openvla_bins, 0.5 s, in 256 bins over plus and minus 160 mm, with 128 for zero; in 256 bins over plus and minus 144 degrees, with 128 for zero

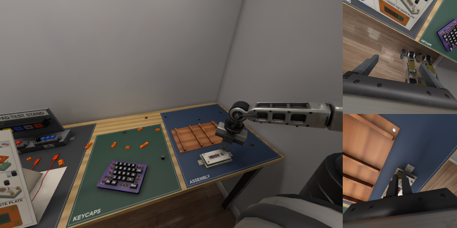R 252 159 541, 0 82 58, 84 31 -44, 11. L -398 188 119, 0 81 58, 88 -28 39, 110. Base. Head -29 36. Camera 1303, 0 -81 -58

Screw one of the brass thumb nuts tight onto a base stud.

128 128 128 128 169 158 15 128 128 128 128 128 128 255 128 128 128 128 128
